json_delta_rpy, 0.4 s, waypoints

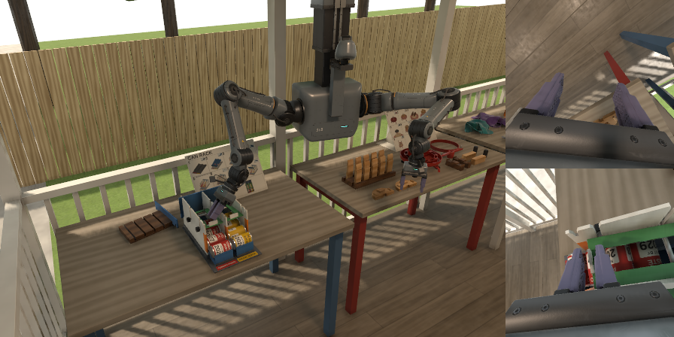R 378 -668 993, 27 -64 -72, -96 -26 -13, 19. L 425 249 997, 0 -1 -100, -54 -84 1, 74. Base. Camera 1724 -785 1872, -87 19 -44, 24 97 -4

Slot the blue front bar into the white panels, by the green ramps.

{"right": {"position": {"x": -84.5, "y": -54.7, "z": 29.8}, "rotation": {"roll": 12.5, "pitch": -1.0, "yaw": -20.0}, "grip": 0.28}, "left": {"position": {"x": -0.1, "y": -0.2, "z": -0.2}}, "base": {"forward": 0.1, "left": -0.1, "turn_left": 0.0}}
